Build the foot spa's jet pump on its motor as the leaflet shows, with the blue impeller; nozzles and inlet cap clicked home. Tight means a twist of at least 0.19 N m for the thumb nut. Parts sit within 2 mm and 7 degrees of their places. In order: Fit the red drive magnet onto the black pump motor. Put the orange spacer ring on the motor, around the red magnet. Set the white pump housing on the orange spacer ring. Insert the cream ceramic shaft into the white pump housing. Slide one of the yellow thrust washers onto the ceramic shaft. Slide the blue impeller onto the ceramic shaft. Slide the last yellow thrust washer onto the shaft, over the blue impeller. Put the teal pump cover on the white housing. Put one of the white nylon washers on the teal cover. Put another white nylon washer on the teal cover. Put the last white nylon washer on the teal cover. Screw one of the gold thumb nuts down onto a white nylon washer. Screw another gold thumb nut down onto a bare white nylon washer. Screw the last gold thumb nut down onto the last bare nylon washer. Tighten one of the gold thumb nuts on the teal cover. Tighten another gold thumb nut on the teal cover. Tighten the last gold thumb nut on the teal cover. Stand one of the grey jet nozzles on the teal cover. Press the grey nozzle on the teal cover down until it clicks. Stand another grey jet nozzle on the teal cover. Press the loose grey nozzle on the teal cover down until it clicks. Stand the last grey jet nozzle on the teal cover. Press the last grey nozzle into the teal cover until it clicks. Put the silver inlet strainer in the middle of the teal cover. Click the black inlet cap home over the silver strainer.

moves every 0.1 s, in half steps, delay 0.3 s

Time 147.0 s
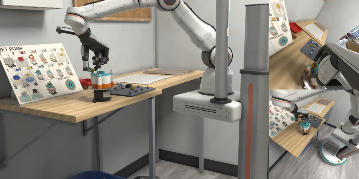C510 R449546636502600502548497588015t523540655i525591656m509562603r486557592l469556582e536464622

R520500485t500499500m500500502r500500501l501500501
R528498487
R527498484i499497500
R525498503
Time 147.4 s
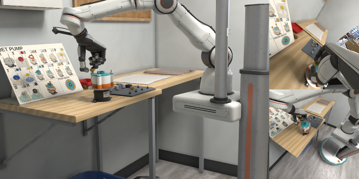C510 R448546633502600502548497588012t525544654i525593657m509562604r486557592l470556583e535466620

R523498526i500496499
R504498529i500498499l500500501
R485498517i500500499r500500501
R479498517t501502500i500501500
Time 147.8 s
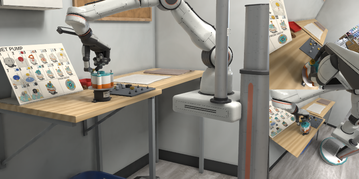C510 R453546634502600502548498588012t525542654i525590657m509562605r486557593l470556583e540462621

R479498517t502503499
R479498497t503505499
R481500474t502506499
R500500471
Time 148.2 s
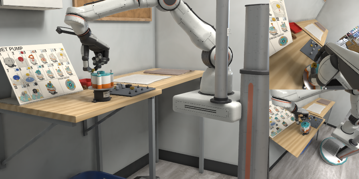C510 R449545636502600502548497588016t523539655i525591656m509562605r486557594l470556584e536464622

R520500485t500499500m500500501
R528498487t499498500i500498500
R526498483i500497500
R525498503
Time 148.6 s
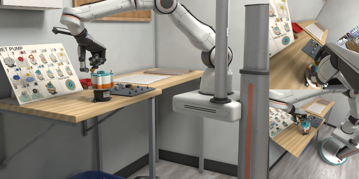C510 R448546633502600502548497588011t525544654i525593657m509562605r486557594l470556584e535466620

R523498526i500496499
R504498529
R485498517i500500499
R479498517
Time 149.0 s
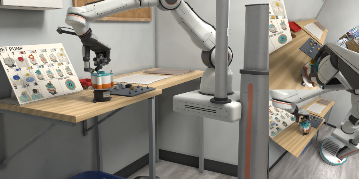C510 R453546633502600502548498588012t524543654i525590657m509562605r486557594l470556584e540462621

R479498517t503503500i500501500
R479498497t503505499
R481500474t503505499
R500500471t501502499
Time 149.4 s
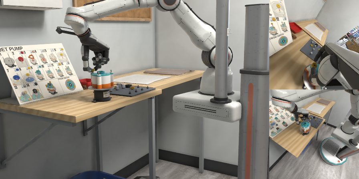C510 R449546636502600502548497588015t523539655i525590656m509562605r486557594l470556584e536464622

R520498485t500499500
R528498487t499499500
R526498481i500497499
R516498485i500496499
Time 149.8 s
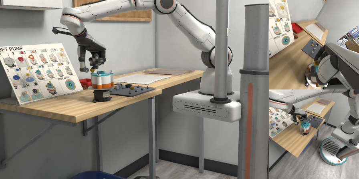C510 R448546633502600502548497588012t525544654i525593657m509562605r486557594l470556584e535466620

R508498493
Ri501495499
R503498499
hold
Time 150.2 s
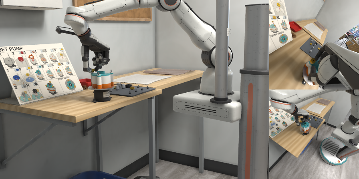C510 R451546630502600502548498588013t525543654i524593657m509562605r486557594l470556584e538464620

R504498502i500495498
R512498517
R516498532
R502496528i500499500
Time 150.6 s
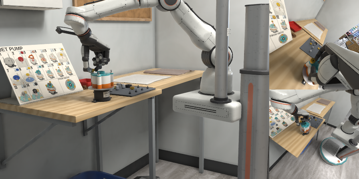C510 R451546630502600502548498588012t525543654i524591657m509562605r486557594l470556584e538464620

R486498516i500502500
R479498517i500502501
R479500517t502503499
R479498497t502504499
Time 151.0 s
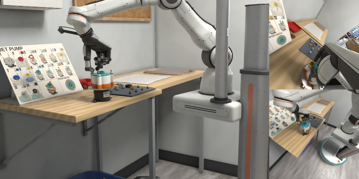C510 R451545635502600502548498588013t523541655i525589656m509562605r486557594l470556584e538463622

R483498474t502505499
R502498472t501502500
R520500485t500499500
R527500484
